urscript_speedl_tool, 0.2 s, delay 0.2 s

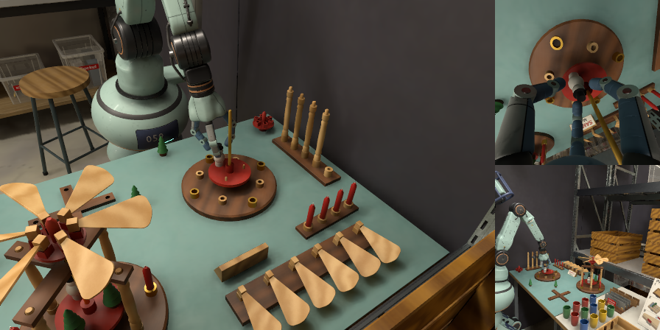R -58 521 733, 22 97 -8, 88 -23 -42, 43, tips 0 -29 147, 25 15 146, -26 15 147. Base. Camera 1432, 2 62 78, 100 -4 0

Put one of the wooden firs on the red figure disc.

speedl(in_tool([-0.082, -0.048, -0.070, 0.16, -0.19, -0.08]), a=5)
rq_move(178)
set_thumb([0.000, 0.000, 0.000])
set_index([0.000, 0.000, 0.000])
set_middle([0.000, 0.000, 0.000])
set_base([0.000, 0.000, 0.00])
